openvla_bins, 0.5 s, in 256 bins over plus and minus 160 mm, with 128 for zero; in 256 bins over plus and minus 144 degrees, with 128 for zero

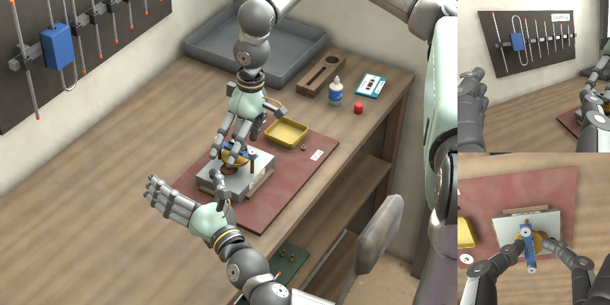R 44 -29 1713, -1 78 63, -58 51 -64, 21, tips 0 -21 145, 23 103 129, 0 18 147, -23 103 129. L -85 58 1502, -51 -66 55, 81 -17 55, 126, tips 0 76 145, 23 -74 147, 0 -74 147, -23 -74 147. Base. Camera 1249, -1 -76 -65

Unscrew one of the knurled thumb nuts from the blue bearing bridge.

128 129 129 129 127 126 45 128 128 128 128 128 128 128 128 128 128 128 128 128 128 128 128 128 128 255 128 128 128 128 128 128 128 128 128 128 128 128 128 128 128
